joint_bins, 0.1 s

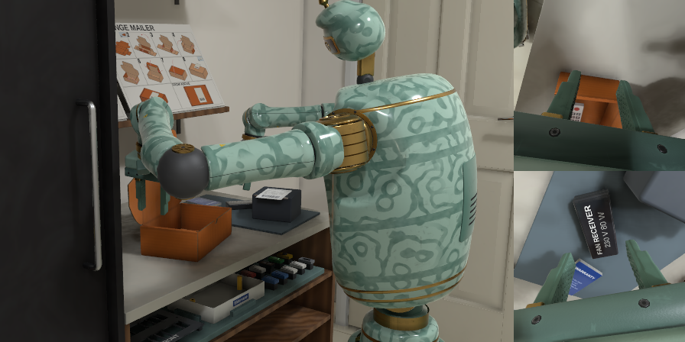R joints 88 62 -79 91 113 -91 14, 565 -365 84, 16 13 -98, -65 76 -1, 61. L joints 92 54 -71 108 122 -108 3, 520 230 161, 12 -18 -98, 99 10 11, 44. Torso joints 239. Base. Camera -242 1448 544, 38 -90 -21, -92 -39 1

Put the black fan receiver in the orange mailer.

123 125 128 125 124 133 124 142 128 128 128 128 128 128 128 101 128 128 128 128
